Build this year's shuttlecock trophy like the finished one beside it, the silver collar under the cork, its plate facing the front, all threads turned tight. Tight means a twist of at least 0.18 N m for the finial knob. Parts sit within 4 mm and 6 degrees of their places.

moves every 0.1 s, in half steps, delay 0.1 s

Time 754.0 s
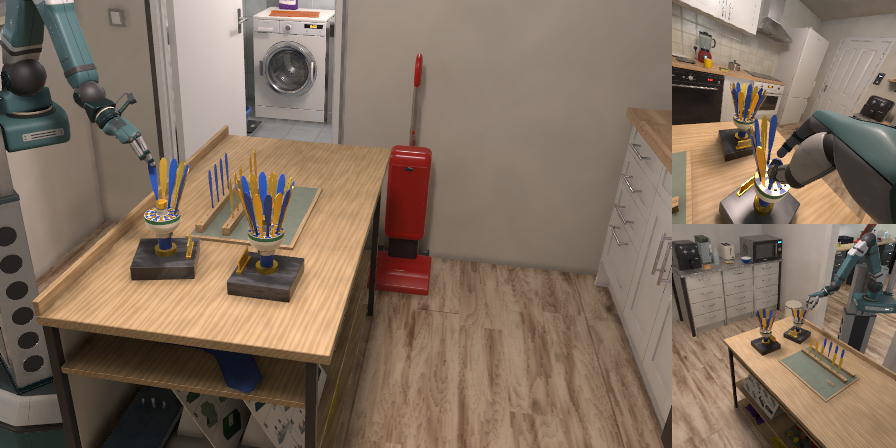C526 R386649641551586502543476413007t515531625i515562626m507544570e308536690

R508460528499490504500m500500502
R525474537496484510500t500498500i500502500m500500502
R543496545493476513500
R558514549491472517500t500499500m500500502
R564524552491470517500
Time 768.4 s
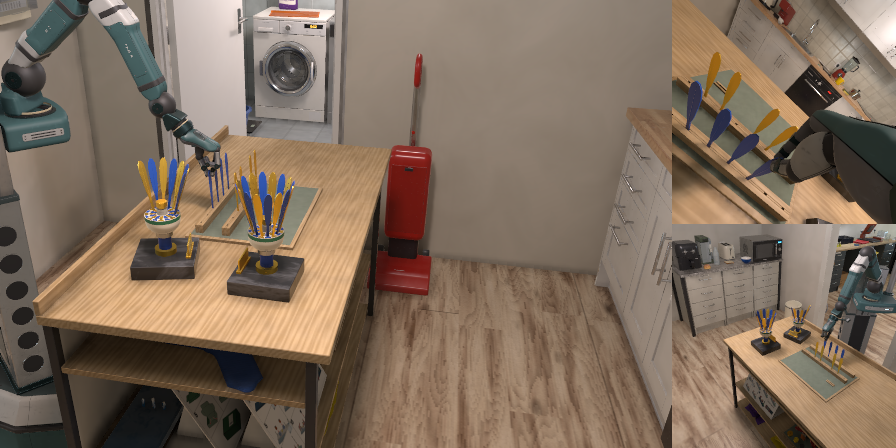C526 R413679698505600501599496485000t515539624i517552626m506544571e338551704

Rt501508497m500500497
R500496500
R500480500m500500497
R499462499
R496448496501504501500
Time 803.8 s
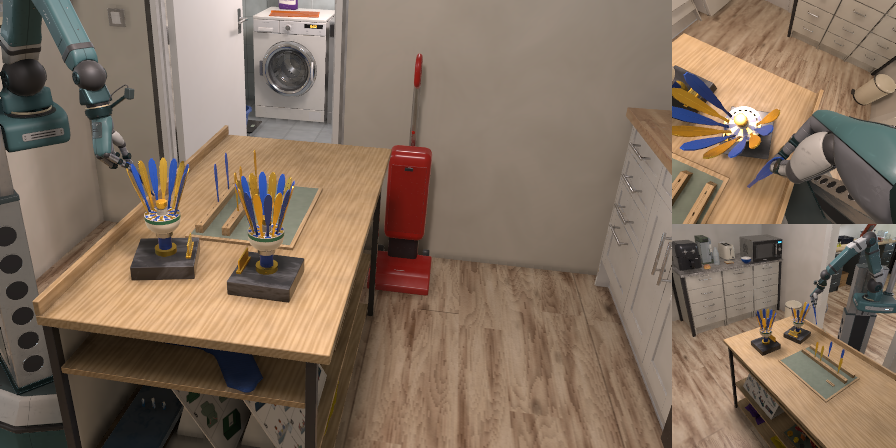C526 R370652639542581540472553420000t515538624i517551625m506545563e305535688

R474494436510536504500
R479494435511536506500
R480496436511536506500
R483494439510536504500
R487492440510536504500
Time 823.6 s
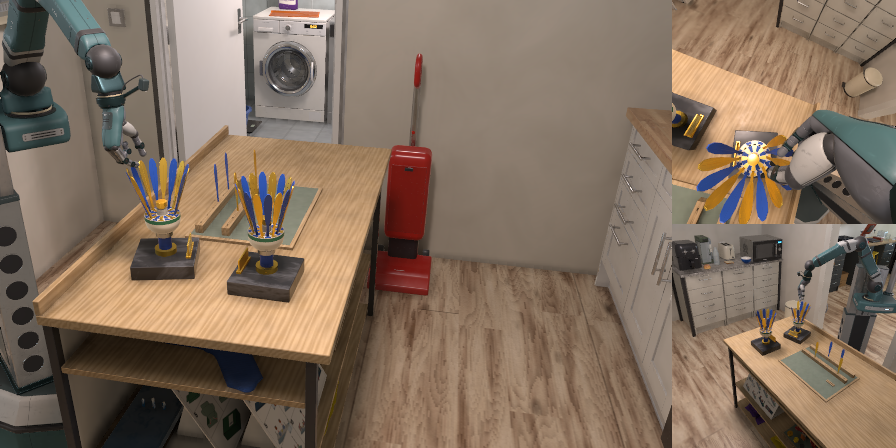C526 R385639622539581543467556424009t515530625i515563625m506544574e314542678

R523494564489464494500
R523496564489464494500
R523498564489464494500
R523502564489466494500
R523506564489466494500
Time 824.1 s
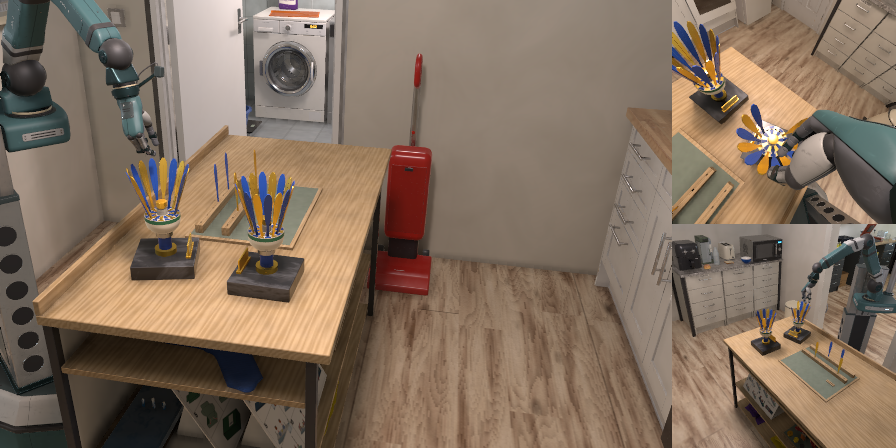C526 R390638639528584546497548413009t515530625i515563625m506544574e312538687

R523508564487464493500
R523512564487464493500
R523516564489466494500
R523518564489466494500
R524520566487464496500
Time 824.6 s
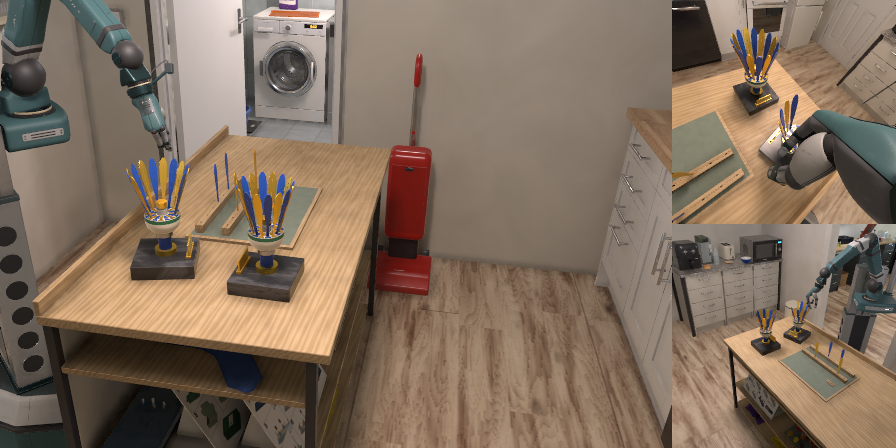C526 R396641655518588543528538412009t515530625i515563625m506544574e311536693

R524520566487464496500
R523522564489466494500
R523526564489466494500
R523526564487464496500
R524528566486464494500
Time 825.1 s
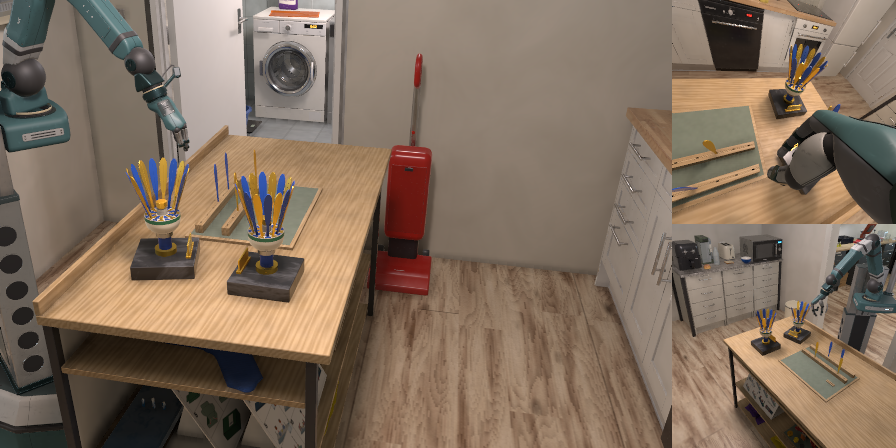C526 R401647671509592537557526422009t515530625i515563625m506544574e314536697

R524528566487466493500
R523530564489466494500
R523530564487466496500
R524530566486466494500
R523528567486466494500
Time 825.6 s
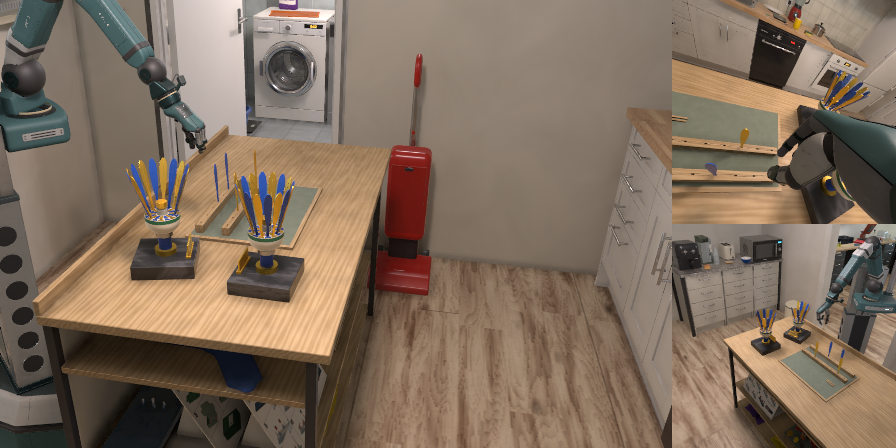C526 R407655687503596527581514443009t515530625i515563625m506544574e320538701

R521528565486466494500
R521526565486466494500
R521526565486466494500
R519526563486468494500
R516528557487470496500
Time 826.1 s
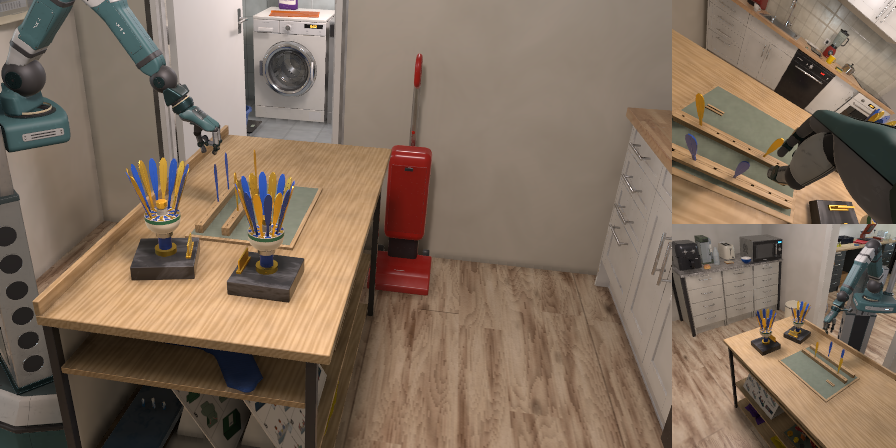C526 R413663703501599515595504470009t515530625i515563625m506544574e327542706

R512536541492480497500
R507542524496488499500
R503528511
hold
R499500501
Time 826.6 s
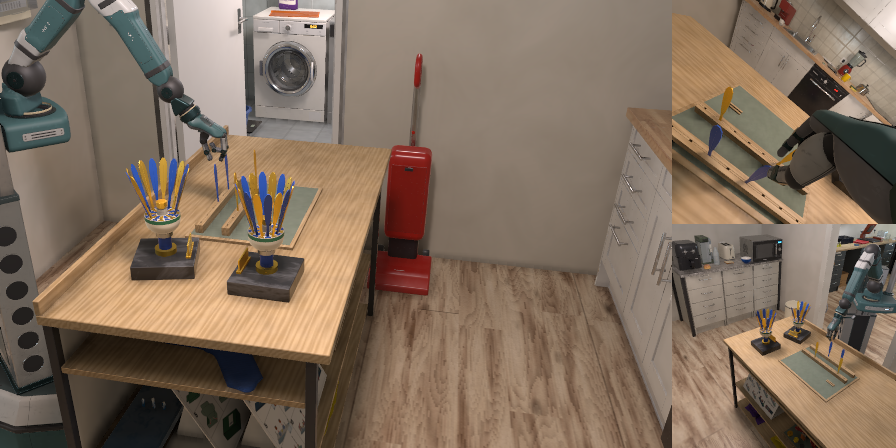C526 R415671710501600509599501483009t515530625i515563625m506544574e334547709

hold
R500502500499500499500
R499514499499498496500
R497526500499498493500t501501500i500499500
R497530500
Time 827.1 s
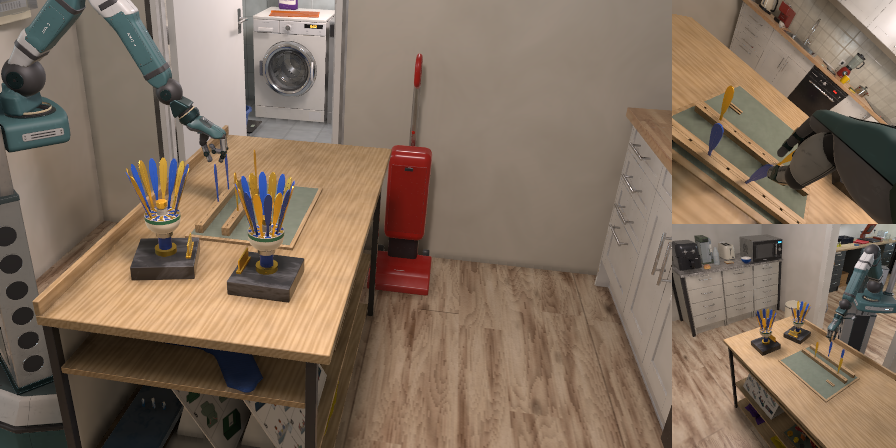C526 R415673710503600509599498484009t515530625i515563625m506544574e335548709

R499526501t501502500
R500520500i500499500
R500518500t500501500
hold
hold
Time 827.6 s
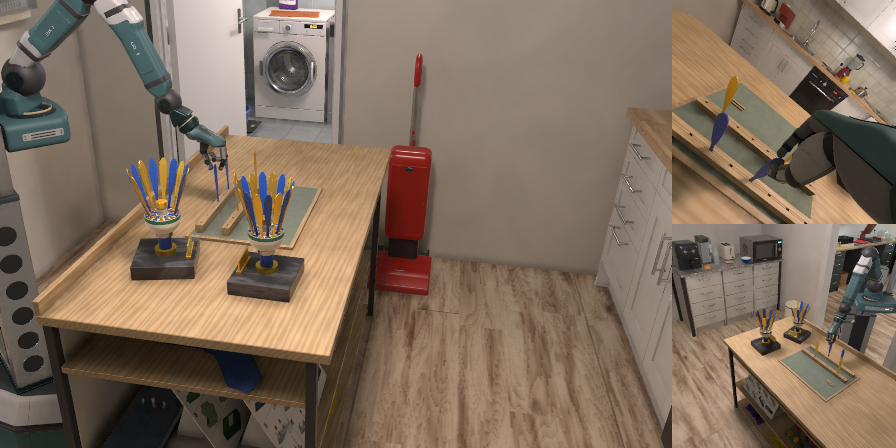C526 R415679710504600508599497484006t515532625i516562625m506544574e339551708

R499500499
Rt499506500i500495500
hold
Rt500506500i500495500
Rt501506500i501495500
Rt500505500i500495500
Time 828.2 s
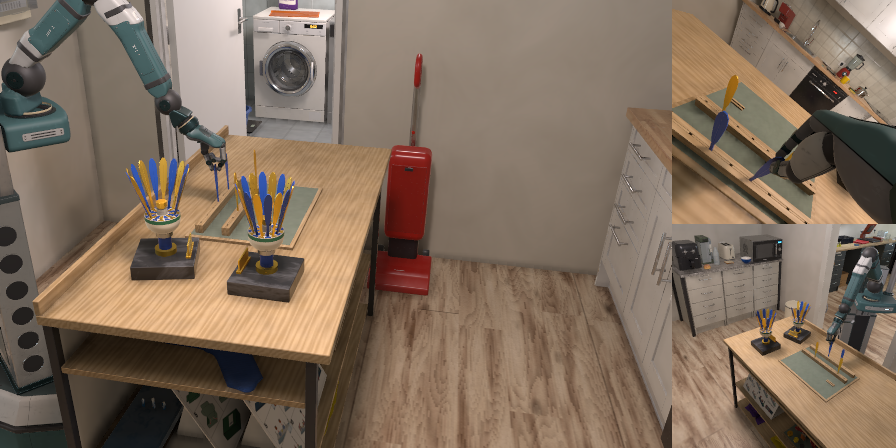C526 R415679710504600508599497484000t515538625i516557626m506544574e339551708

Rt500505500i501495500
Rt500504499i500497499
Rt501508497i501493497m501500497
Rt501508496i502492496
Rt501510496i501494497m500500497
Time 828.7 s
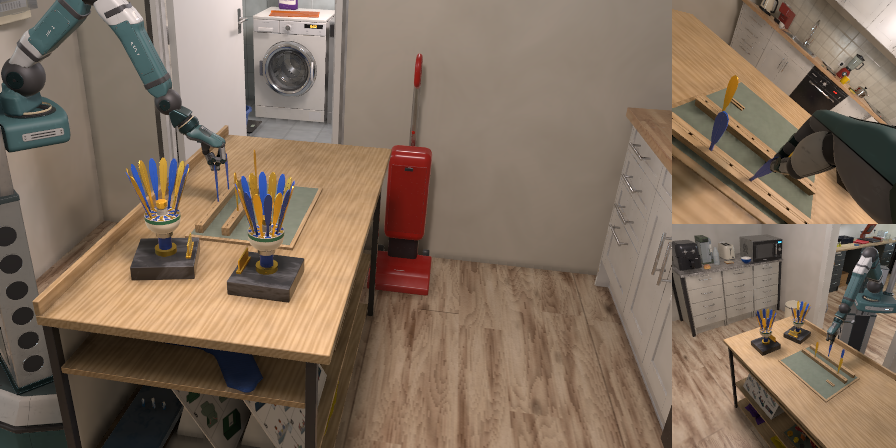C526 R415679710504600508599497484000t515540625i516552626m506544573e339551708

Rm500500497
R500490500t501508497m500500497
R500470500
R497454497500502500500t501507498m500500497
R497442491503504500500
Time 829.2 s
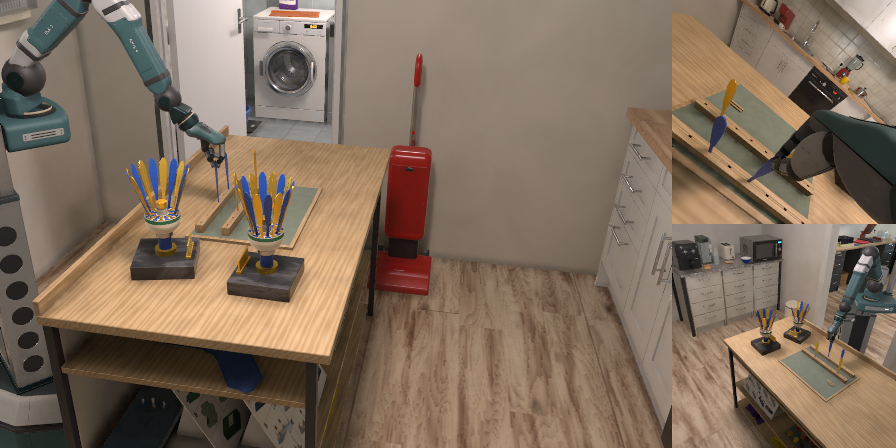C526 R415675710504600508599497484000t515541624i516554625m506544569e338550708

R496438473504512501500
R491434450508522503500m500500497
R487436432513530504500
R484436423514534506500
R484438421514536506500m500501498
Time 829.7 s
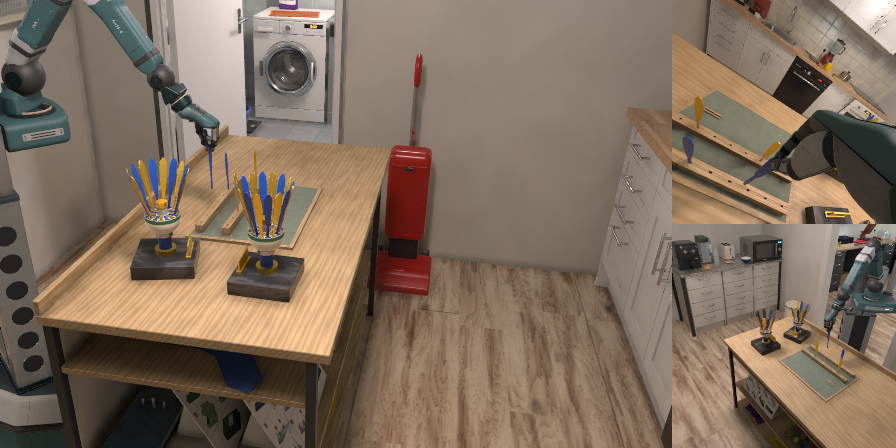C526 R412658699504599515594501466000t515541624i516554625m506544565e326541706

R485438418513536504500
R486436416513534504500
R486436416511534506500
R483438416513534507500
R482436415513536504500
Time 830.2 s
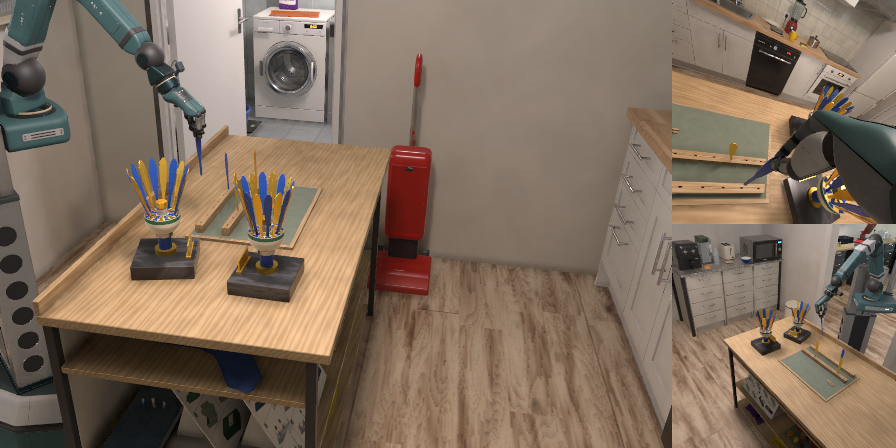C526 R409641678507596526578511439000t515541624i516554625m506545563e314536701

R483434413513536504500
R482436412513536504500
R480436411511534506500
R480438411511534506500
R480440408511536506500
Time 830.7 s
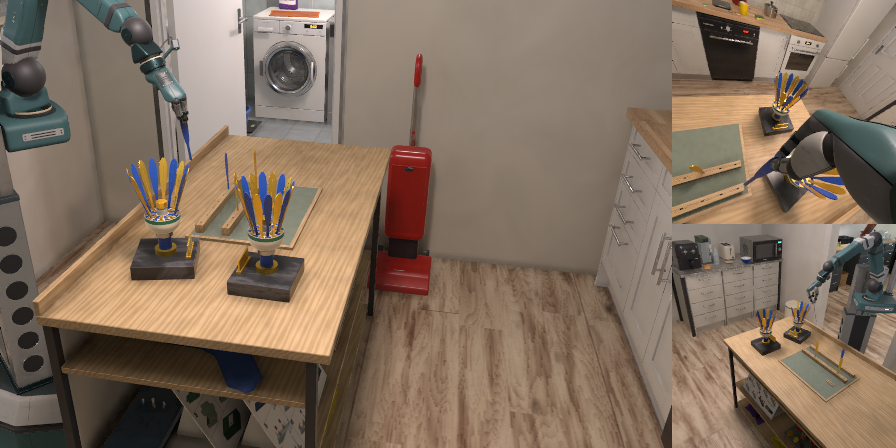C526 R404624657512593534554522419000t515541624i516554625m506545563e307534698

R479446406514536506500
R478454405511536506500
R476466403511534506500
R473486403511534506500
R472506402513536504500
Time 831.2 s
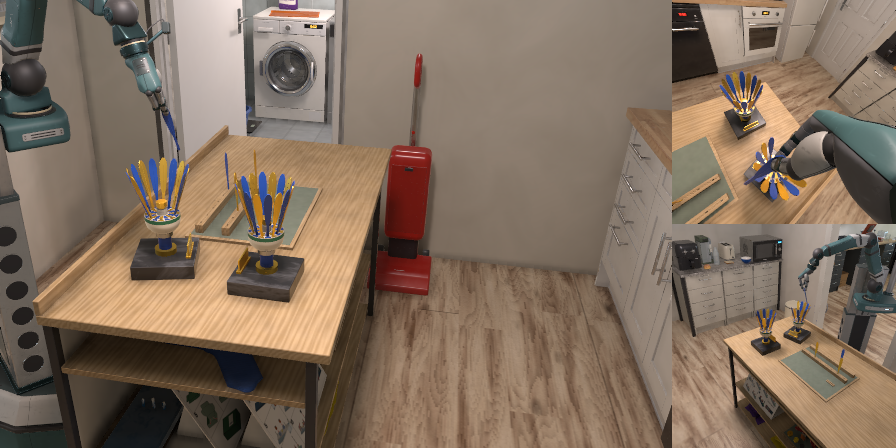C526 R399612632520590540524535409000t515541624i516554625m506545563e309536691

R472528405511536503500
R471548409511534503500
R469564416510532504500
R467574423508530503500
R464580434510530502500
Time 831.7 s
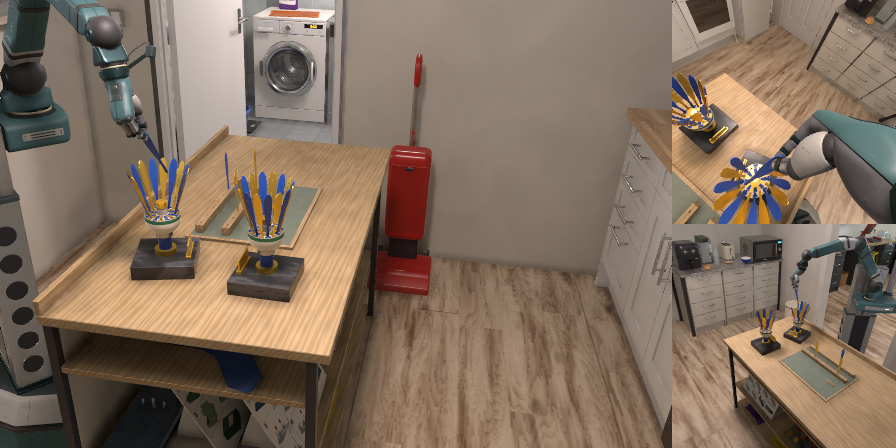C526 R392623609530586541493545411000t515541624i516554625m506545563e314543677

R460582447511532503500
R457576467511530503500
R458564491511526503500
R469552505508518503500
R483544508
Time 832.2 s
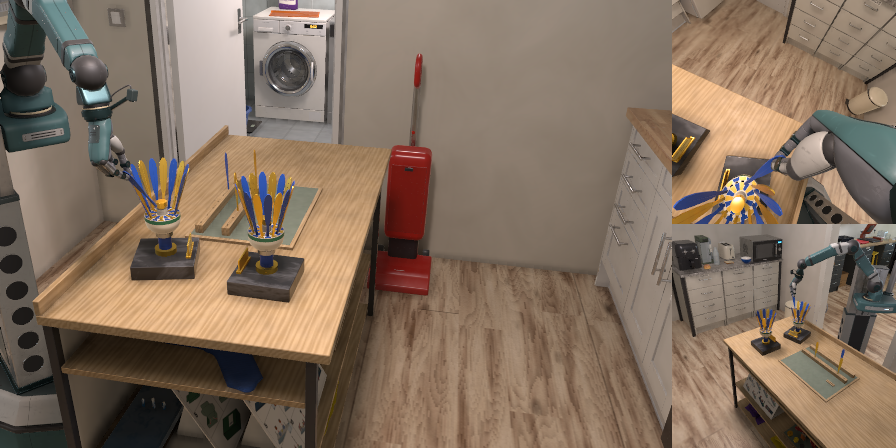C526 R382642600538583541469553421000t515541624i516554625m506545563e317550667

R494532503500502500500
hold
hold
hold
hold
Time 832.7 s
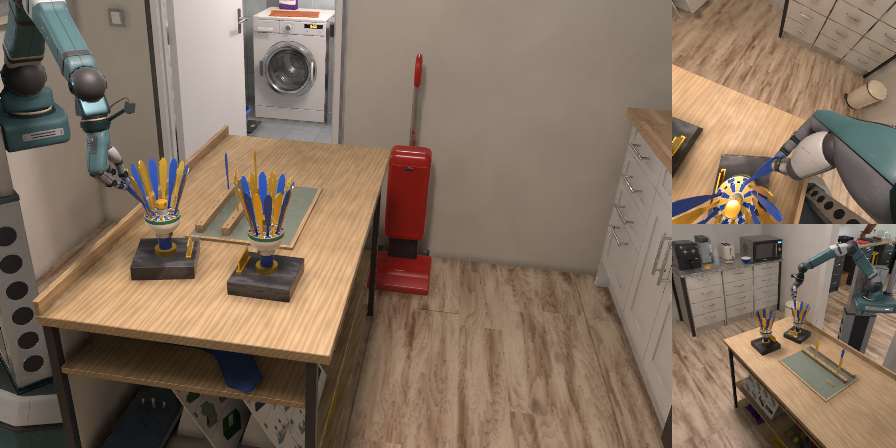C526 R381647601539583541468554422000t515541624i516554625m506545563e317551666

R503506500
R503510500
R501508501
hold
hold
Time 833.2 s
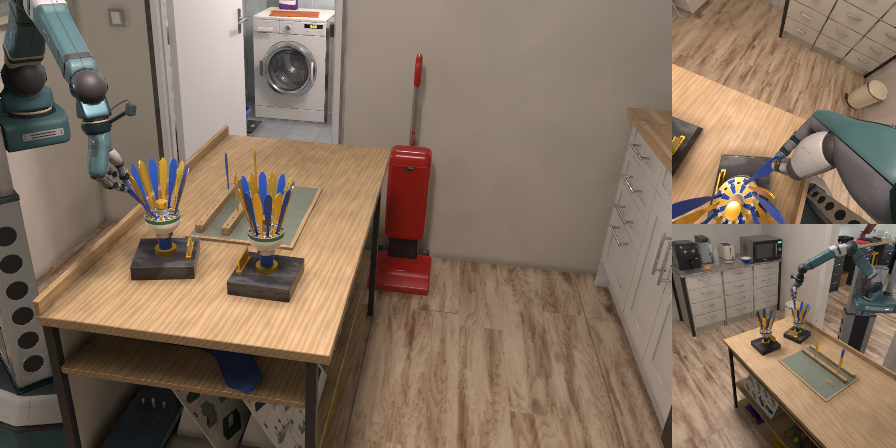C526 R381649601539583541468554422000t515541624i516554625m506545563e317551666

hold
R500506500
R500512500
R500512500
R503506500
R507500504500498500500
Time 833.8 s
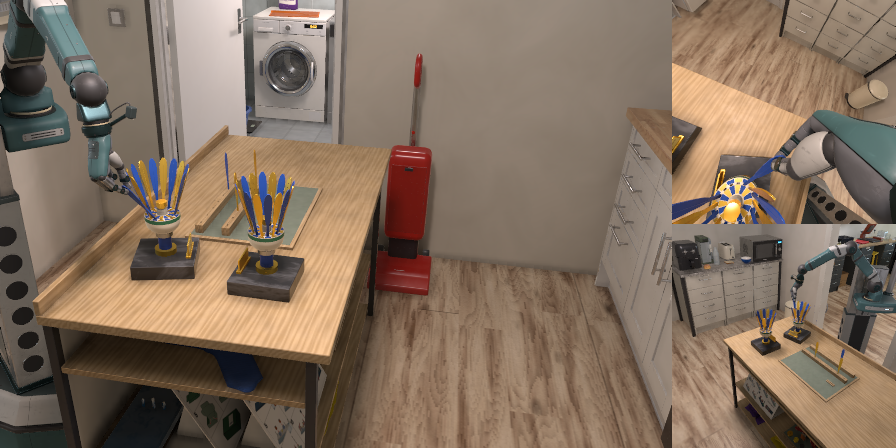C526 R381651601539583541468554422000t515541624i516554625m506545563e318552665

R513494510
R522490515500496500500
R529488522500492500500
R529490527500492500500
R523494530500494500500
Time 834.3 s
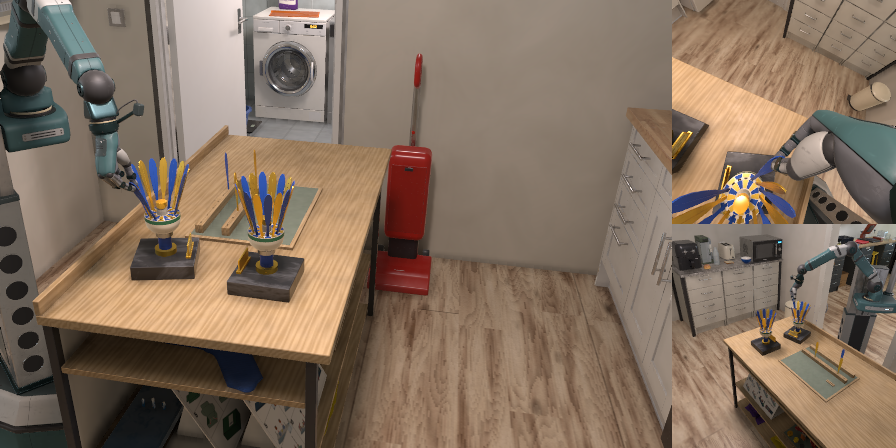C526 R385649604537583542471554421000t515541624i516554625m506545563e319552667

R515502524500496500500
R508506517500496500500
R504506510
hold
hold
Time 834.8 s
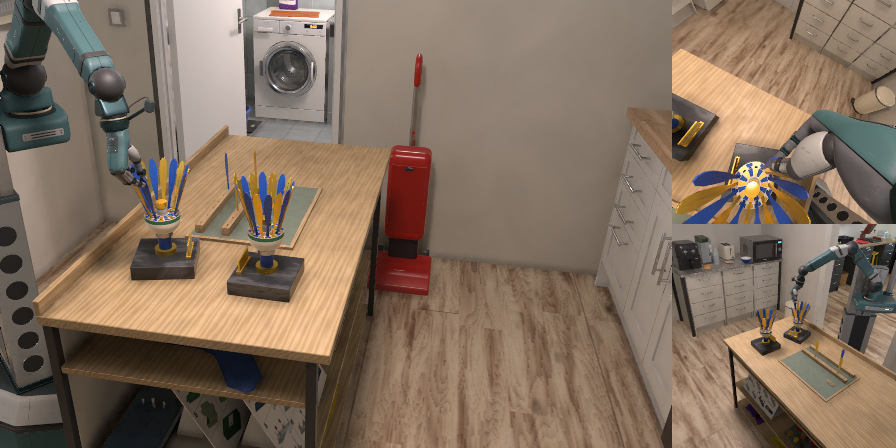C526 R389649609535583544474554420000t515541624i516554625m506545563e321551669

hold
Rt501504499i500496499
Rt500501500i500499500
Rt500498500i500502500
Rt500496500i499504500
Rt500492499i499508499m500500502
Ri499508500m500501504
Ri499504500m500499507
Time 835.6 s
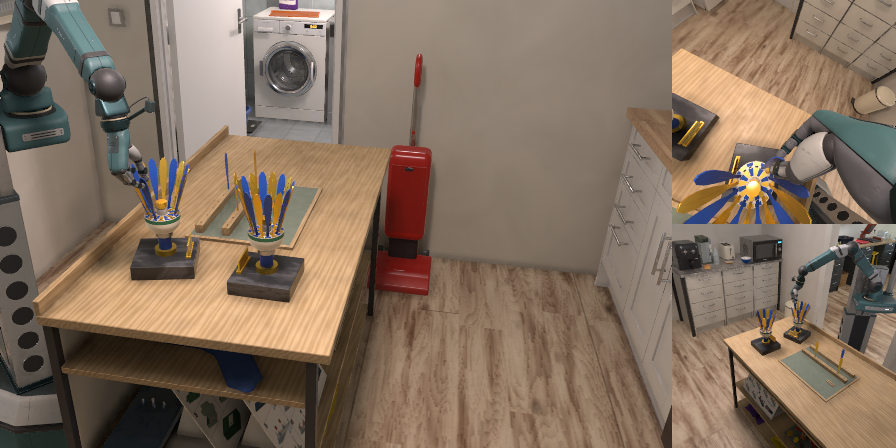C526 R389649609535583544474554420003t515535624i516559625m507545564e321551669

Ri500501500m500499504
R499490496t501500500i500499500m500498505
R496474490500502500500m500499504
R500462497500500500500
R508456514497492500500m500500502
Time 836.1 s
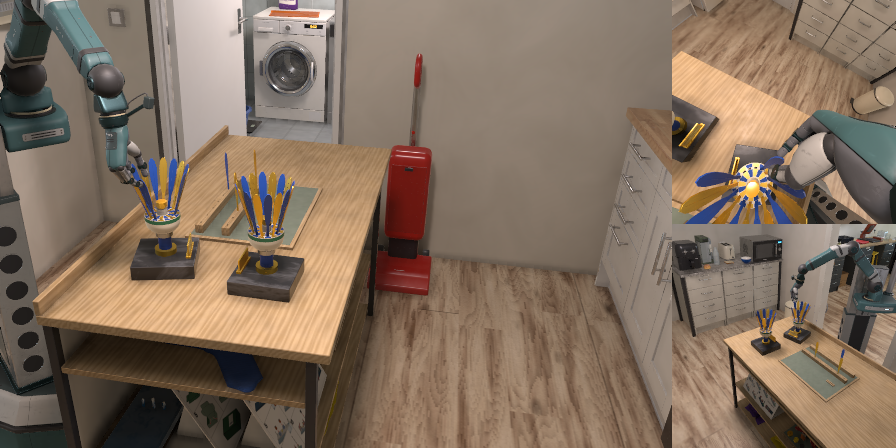C526 R389646608536583543473554420006t515532624i515562625m507543572e320551669

R519462540494482497500t500498500i500502500m500500502
R531476570492474494500
R537488590490470493500
R539492598489466494500
R541496600490466493500
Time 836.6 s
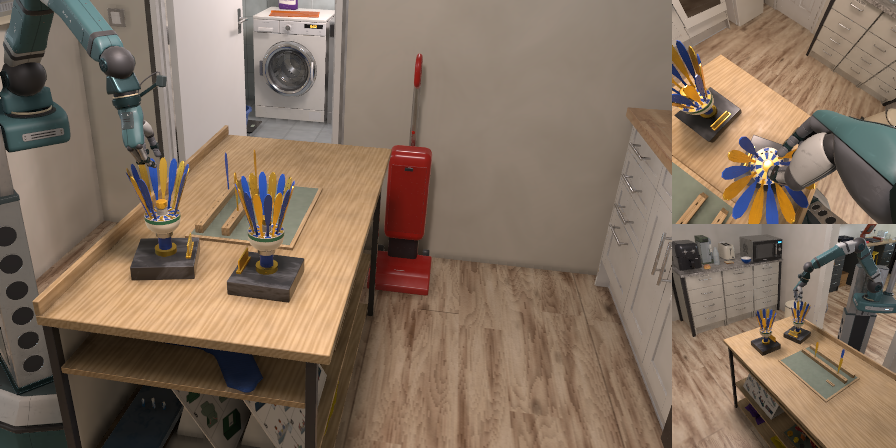C526 R395639624530584544493548413008t515530624i515563625m507543574e318544678

R542500598490466493500
R542502598490466493500
R542506601490466493500
R542510601490466493500
R541516600490466493500
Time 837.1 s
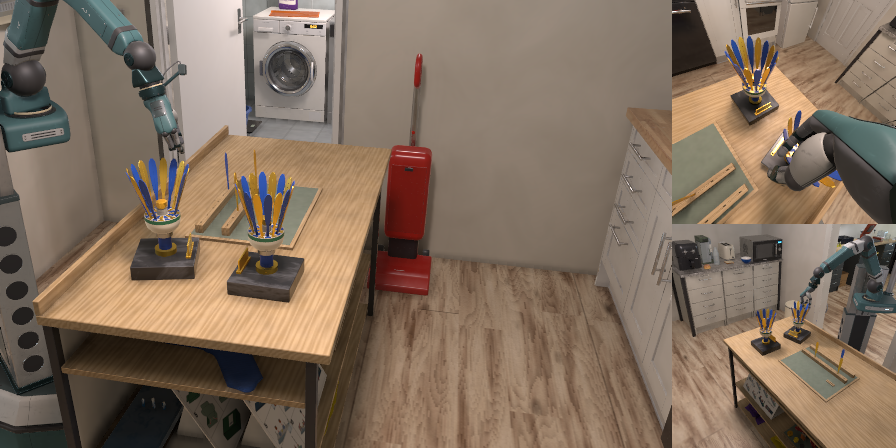C526 R406640649521587544524539411009t515530624i515564625m507543574e318540689

R539520601490466493500
R539522601492468491500
R538524600492468491500
R538528600490466493500
R539528598490466493500
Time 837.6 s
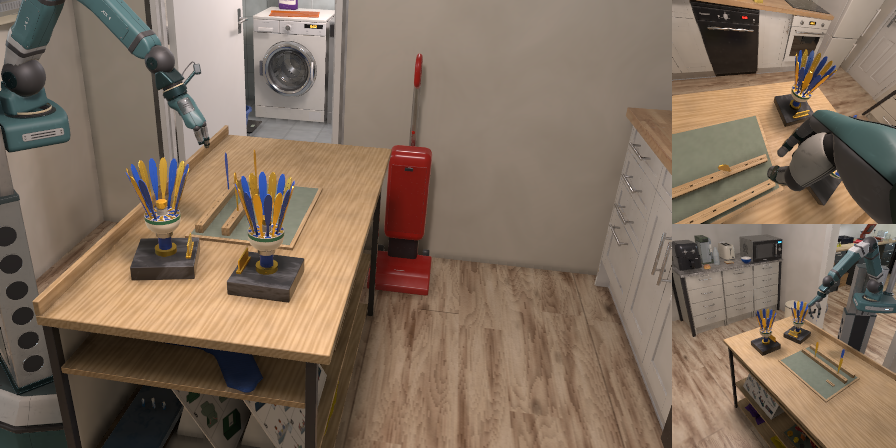C526 R416646675514590542553529420009t515530624i515564625m507543574e321540697

R538530600492466491500
R536530598492468491500
R536532598492468491500
R536530598490468493500
R536530598490466493500
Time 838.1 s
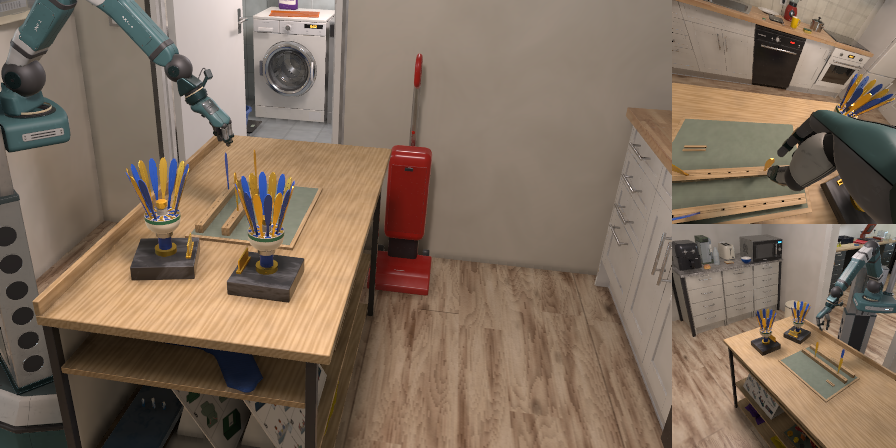C526 R425654700508593537577518439009t515530624i515564625m507543574e329544704

R538528600490466493500
R536528601492468491500
R535526600492468491500
R535524600489468491500
R535524597489468491500
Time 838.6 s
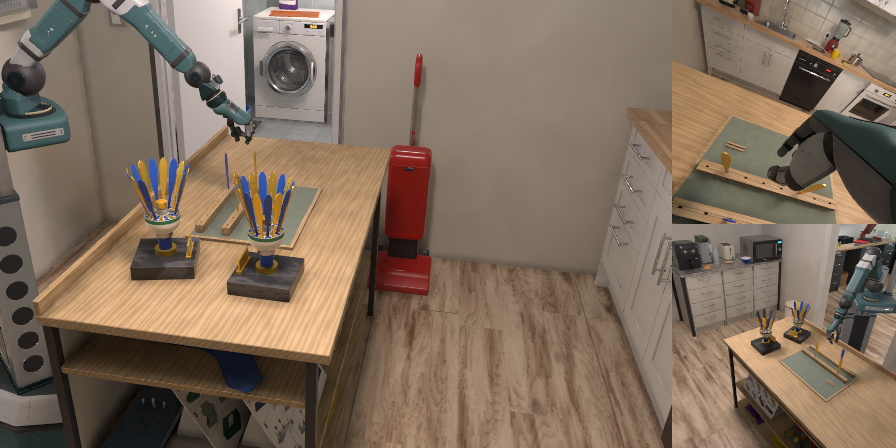C526 R435661725503595530593508464009t515530624i515564625m507543574e338551713

R532524591490470493500
R523530573492476494500
R512538544496486496500
R505534520499494496500
R503518509
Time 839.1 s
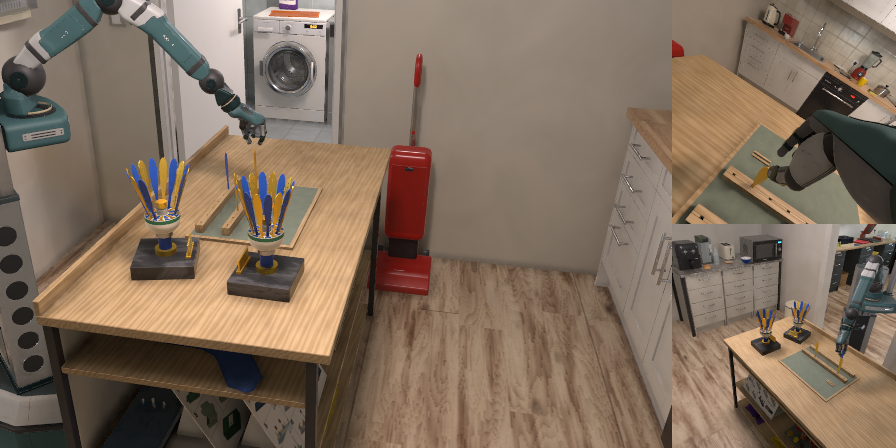C526 R441670743502597524599501484009t515530624i515564625m507543574e346559721

R500504503500500500500
hold
hold
R497514500499498496500
R494526500497496491500i500499500
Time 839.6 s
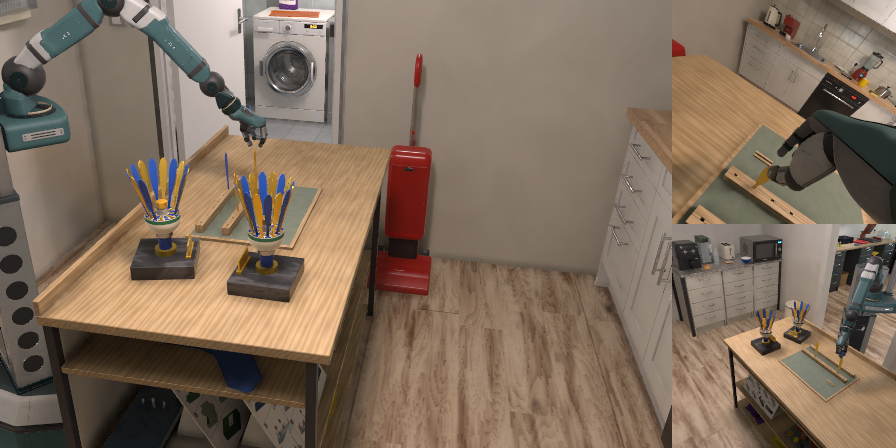C526 R442671743503597524599501485009t515530624i515564625m507543574e347561721

R496528501t500504499i500495499m500500499
R499524501t500502500i500498500m499500500
R500520500500500500500t500503499i500497499m500500499
R500518500t500500501i500501501m500501500
R500512500t500501500i500498500
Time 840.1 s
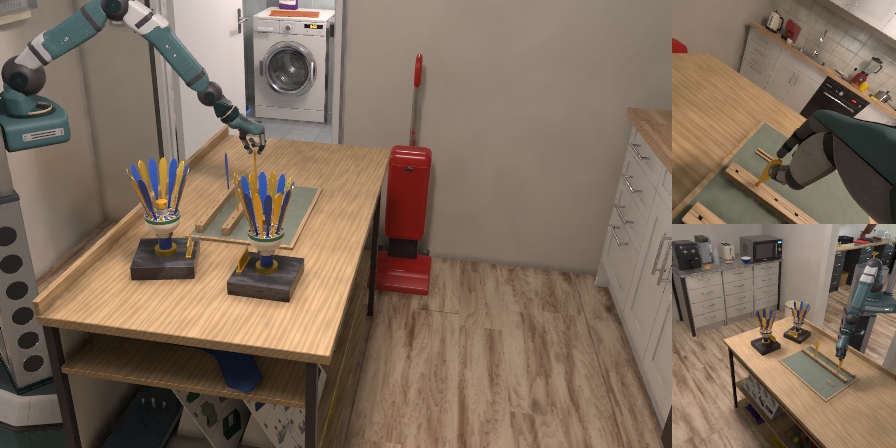C526 R441678743506597523599497487004t515533623i516560625m506543574e349564722

Rt501505499i501494498m500500497
Rt500499500i500501500m500500501
Rt500503501i500497501
Ri500500501
Ri501496500
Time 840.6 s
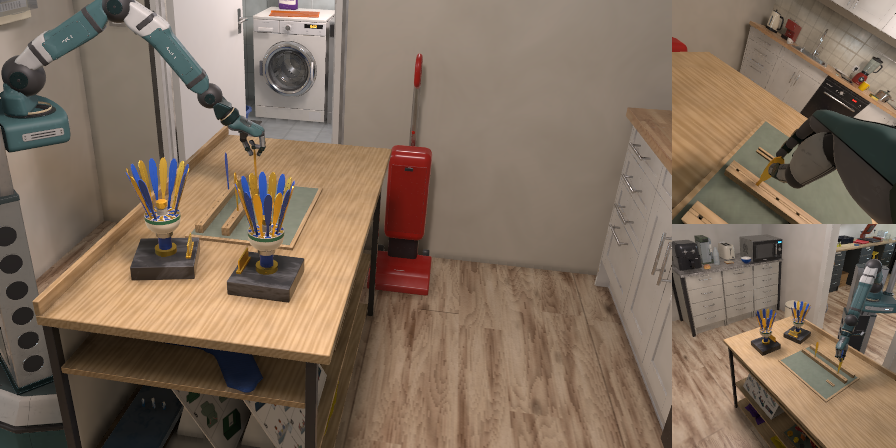C526 R441679743506597523599497487002t515534624i516558626m507544574e350565722

Rt500505500i501494500
Rt499506500i500496500
Ri500495500
Rt500502499
Rt501506498i501493498m500500498
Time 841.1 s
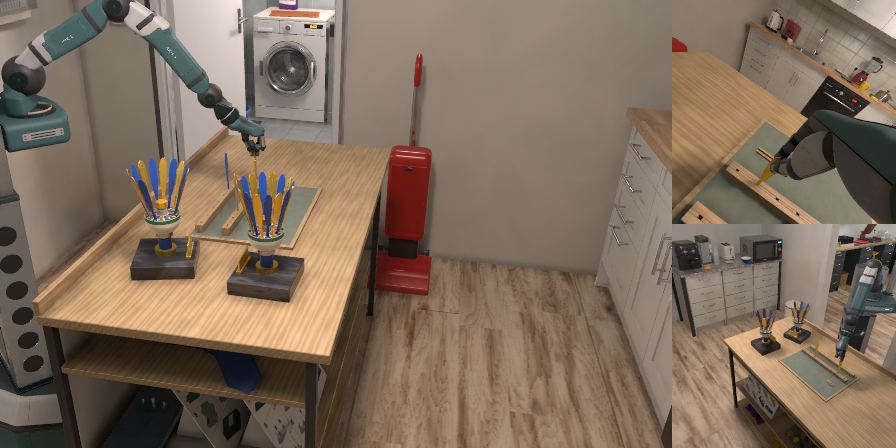C526 R441679743506597523599497487000t515539625i516553626m507544575e350564722

Rt501508497i502490497m500500497
Rt501508497m500500497
Rt501509497i502490497m500500497
R500496500i501491497m500500497
R500480500m500500497
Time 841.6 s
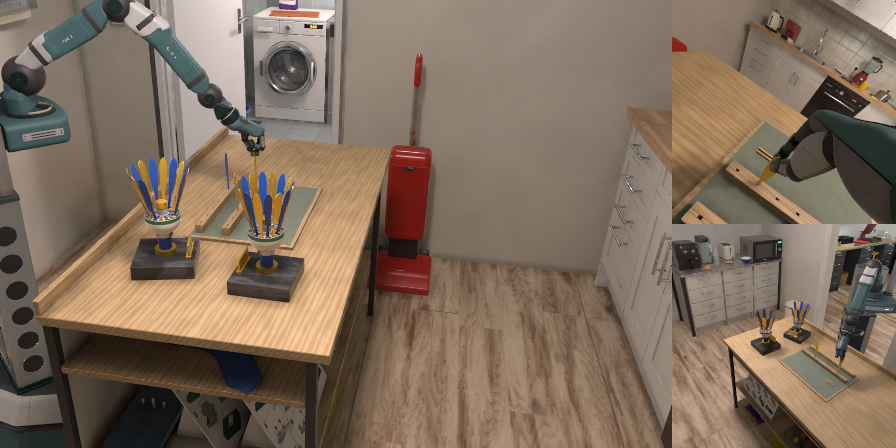C526 R441679743506597523599497487000t516539625i517552626m507544571e350565722

R499460499m500500497
R496446490500502500500
R492442477501506501500m500500497
R485446450503512506500
R479448426504520510500m500500497
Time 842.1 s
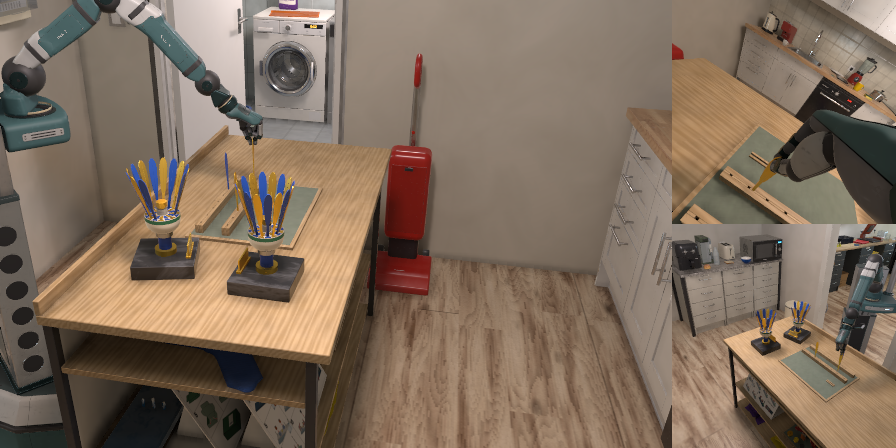C526 R440667740506597523599498484000t515539625i517552626m507544566e345558720

R475450410505524511500
R472452405505524511500
R472452402504524510500m500501498
R471452400504526510500
R471452400505526511500
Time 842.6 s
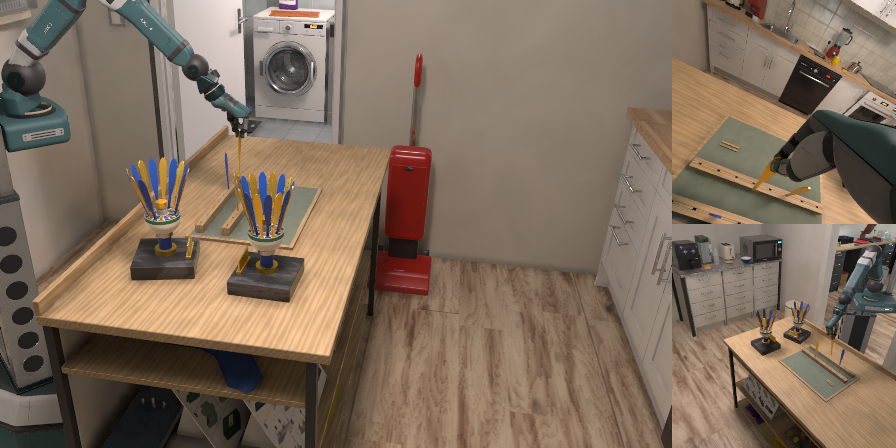C526 R433654716503596527593508463000t515539625i517552626m507545563e335548711

R471452400504526513500
R472450399504524510500
R472448399504524510500
R471448400504526510500
R471448403505526511500
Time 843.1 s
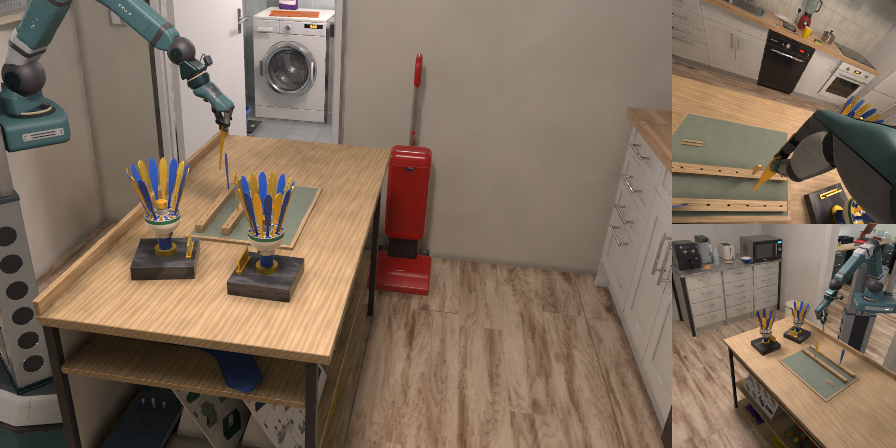C526 R425641691500595531580518443000t515539625i517552626m507545563e325541703

R471446403505524511500
R472446402504524510500
R472446402505524509500
R471446403505524509500
R471446403507524510500
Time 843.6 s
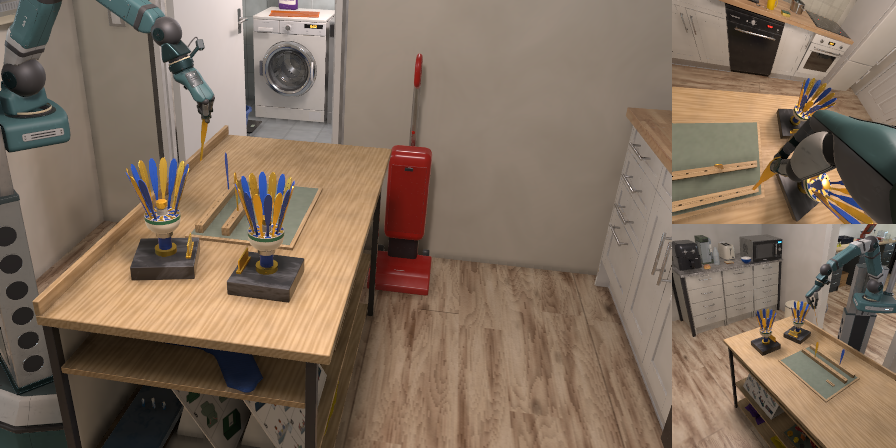C526 R417626667500593536563528427000t515539625i517551626m507545563e319539697

R469446402507524510500
R469450402507526510500
R469456399507526507500
R468466398507526507500
R467480396507526507500
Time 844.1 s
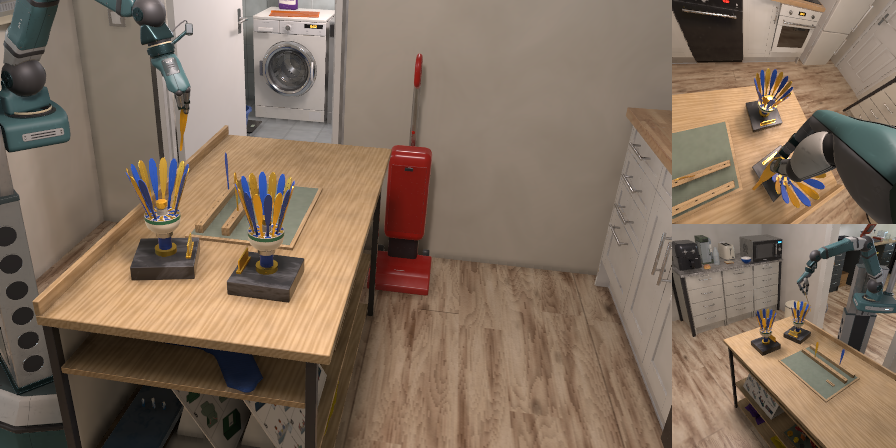C526 R409613641502591542541537417000t515539625i517551626m507545563e318540689

R467510399507528504500
R468540403504528501500
R470564415503526500500
R473576423503526497500
R473582429501526496500
